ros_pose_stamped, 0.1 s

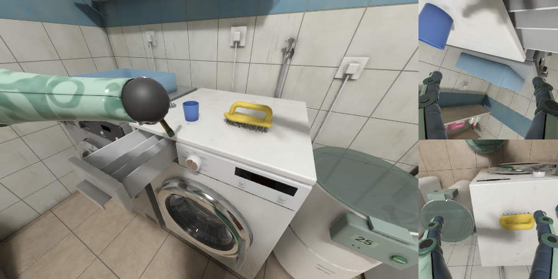R 358 11 1147, 0 0 -100, 0 100 0, 83, tips 0 -50 96, 0 49 97. L 359 327 930, 62 61 -49, -78 54 -32, 83, tips 0 49 96, 0 -50 97. Camera 111 42 1085, 74 38 -56, 46 -89 0
right_pose: {position: {x: 0.3581, y: 0.0106, z: 1.1468}, orientation: {x: 0.001, y: -1.000, z: 0.001, w: 0.001}}
right_gripper: {position: 0.0832}
right_thumb: {thumb_x: 0.0000, thumb_y: -0.0495, thumb_z: 0.0964}
right_index: {index_x: 0.0000, index_y: 0.0490, index_z: 0.0969}
left_pose: {position: {x: 0.3587, y: 0.3268, z: 0.9301}, orientation: {x: -0.471, y: 0.722, z: 0.101, w: 0.496}}
left_gripper: {position: 0.0832}
left_thumb: {thumb_x: 0.0000, thumb_y: 0.0493, thumb_z: 0.0963}
left_index: {index_x: 0.0000, index_y: -0.0496, index_z: 0.0968}

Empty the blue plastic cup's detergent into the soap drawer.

right_pose: {position: {x: 0.3580, y: 0.0106, z: 1.1469}, orientation: {x: 0.001, y: -1.000, z: 0.001, w: 0.000}}
left_pose: {position: {x: 0.4125, y: 0.3102, z: 0.9312}, orientation: {x: -0.430, y: 0.753, z: 0.151, w: 0.475}}
left_thumb: {thumb_x: 0.0000, thumb_y: 0.0497, thumb_z: 0.0961}
left_index: {index_x: 0.0000, index_y: -0.0495, index_z: 0.0970}
